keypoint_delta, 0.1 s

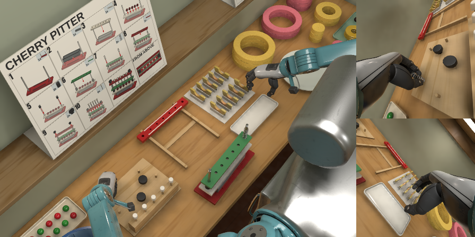R 280 1240 1001, -6 100 3, -89 -7 46, 53, tips 15 13 125, 24 80 126, 6 81 126. L -211 1347 663, 0 100 7, 9 7 -99, 9, tips 15 -35 125, 24 -59 126, 7 -57 126. Base. Camera 1383, 0 82 58, 100 0 0

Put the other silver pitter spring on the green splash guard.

R500500500504500498496500502t500499500i500500500m500500500 L500500500499500508501501491t501489496i499505498m499504497
